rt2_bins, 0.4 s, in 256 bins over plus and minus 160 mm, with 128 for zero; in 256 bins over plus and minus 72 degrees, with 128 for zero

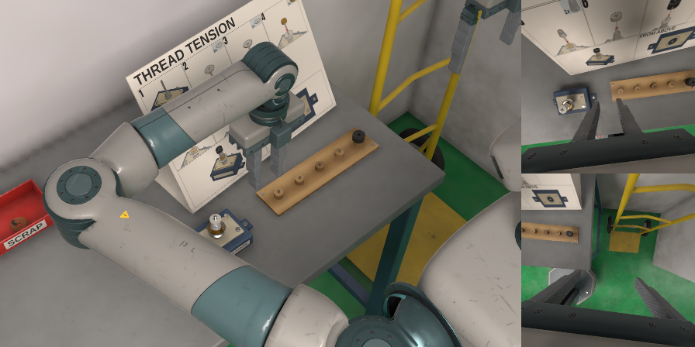R 439 -381 240, 0 0 -100, 0 -100 0, 128. L 514 63 115, 0 1 -100, 7 -100 -1, 39. Base. Camera -94 526 1097, 49 -37 -79, -59 -81 1

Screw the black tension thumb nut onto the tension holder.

0 128 128 128 128 128 128 0 134 57 119 128 128 128 177 128 128 128
